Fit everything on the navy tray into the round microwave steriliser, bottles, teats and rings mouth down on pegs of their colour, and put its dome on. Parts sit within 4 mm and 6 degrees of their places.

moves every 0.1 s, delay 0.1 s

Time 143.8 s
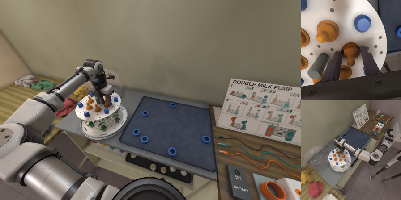C541 R431609371500600500596500471038e413560283

R500482499
R504469498e504482500
R510462495500499500520e505477498
R525472487500497500500e502483494
R538489479500495500500e498491489
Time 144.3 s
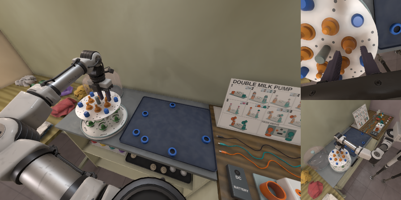C541 R437595368500600501596500473046e414552282

R543508476500495500500e496498489
R543522477500495500500e496505493
R540532479499495499500e496510497
R536537481499495499500e496513499
R533541482500496500500e497513501
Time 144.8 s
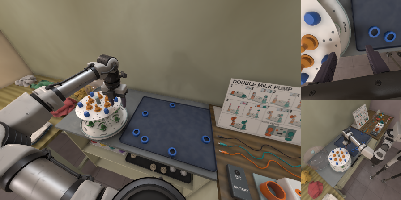C541 R459607356500600500598500482058e413555278

R530543483500497500500
R526546486500497499500
R522548488500497499500
R516548491e500520507
R512545494500499500500e500518506
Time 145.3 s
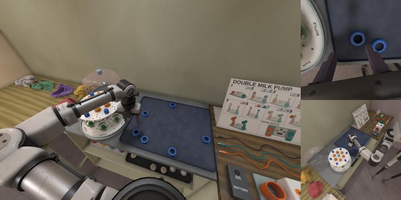C541 R472632349500600501599500487058e412565281

R507535497e501516506
R502523499
R500511499
hold
hold
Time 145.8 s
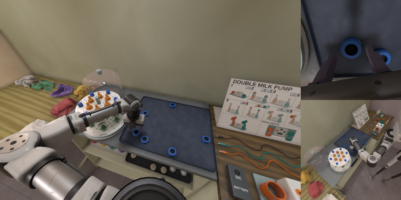C541 R473643348500600501599500488058e412570283

hold
R500506500
R501512499500500500495
R501515499
R500514500500500500495
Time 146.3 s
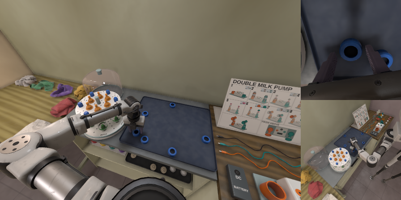C541 R474647348500600501599500488057e412573283

R500508500
R500502500500500500495
hold
R500500500500500500495
hold
hold
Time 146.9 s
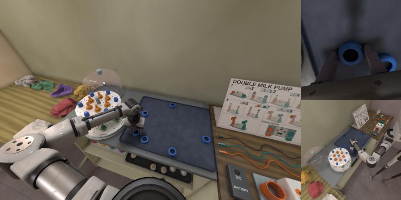C541 R474649348500600501599500488048e412574283

R500500500500500500495
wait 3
R500500500500500500495
hold
R500500500500500500504
hold
R500496500
R500489500
R499477501e499485498
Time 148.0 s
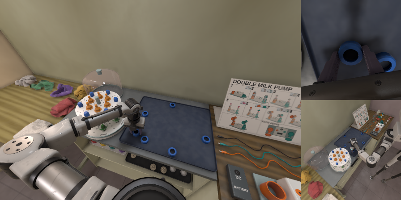C541 R474646348500600501599500488046e412573283

R497463501500501500500e499478495
R493454501500502500500e499475492
R489451503500503500500
R483450505500505500500
R478452506499507500500
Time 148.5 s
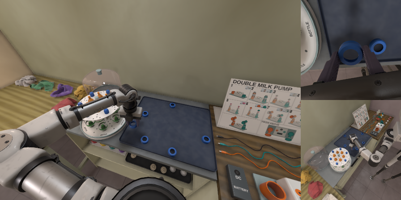C541 R468621350500600501598500482046e411561279

R473454507499508500500e500481489
R469458508500510500500e500482488
R464463510500511500500e499488489
R460467511500512500500e499492491
R456472512500514501500e500494495
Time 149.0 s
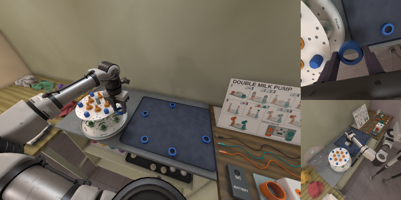C541 R449600355501600500592499462046e411554273

R453477512500515501500e500497497
R452481513500515500500e500500500
R451485514500515500500e501500503
R450490514500516501500e501502504
R449495514501516501500e502501509
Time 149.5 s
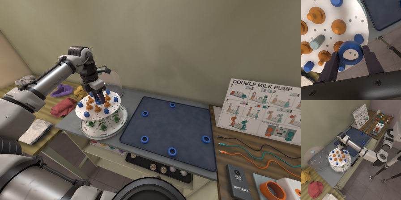C541 R422591362501600500577500437046e411554274

R448500514501516501500e502504510
R448504514500516501500e504504514
R452510514500515501500e504507516
R457517513501514501500e503510515
R467521509501510501500e502510510
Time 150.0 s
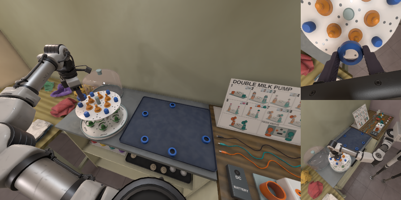C541 R398595368501600500559500419046e413557281

R481520506500506501500
R492515503
hold
hold
hold
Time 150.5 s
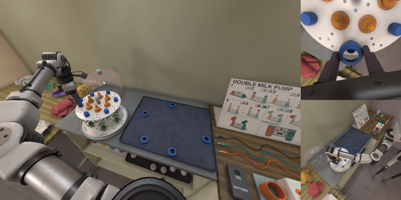C541 R393600370500600500555500416046e413560283

hold
R500506499
R499513499
R499517499
R500518500
R500515500
